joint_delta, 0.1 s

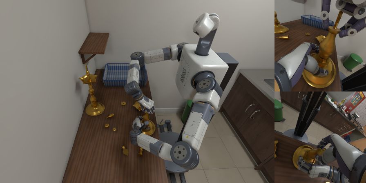R joints 77 3 -91 87 114 -84 -85, 346 101 981, 0 -1 -100, -97 23 0, 25, tips 15 25 124, 24 63 126, 6 67 126, -10 41 66, -21 39 60. L joints 46 52 -86 93 -44 48 135, 351 104 851, -63 -44 -64, -50 86 -9, 78, tips 15 0 124, 24 -93 126, 6 -93 126, -10 -40 66, -21 -39 60. Torso joints 769. Base. Camera 476 770 1721, -6 -76 -64, -100 5 4

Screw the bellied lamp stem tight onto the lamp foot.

R500584496605441671751483t501511498i499496498m500491497r500500497l501500497 L500500500499500501500500t500501500i500500500m500500500r500500500l500500500 B500500500
